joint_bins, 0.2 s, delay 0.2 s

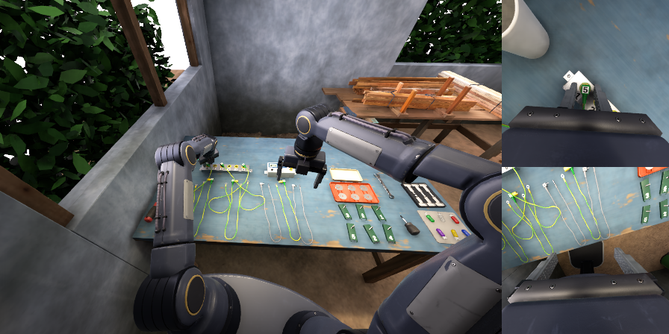R joints -15 32 26 83 -29 83 47, 445 -28 308, 0 0 -100, 0 -100 0, 110. L joints 16 63 -6 50 -35 46 53, 670 454 43, 22 30 -93, 80 -60 0, 32. Torso joints 535. Camera 52 23 750, 67 18 -72, 27 -96 0

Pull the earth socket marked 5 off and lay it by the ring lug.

128 128 128 128 128 128 128 255 128 128 128 128 128 128 128 0 128
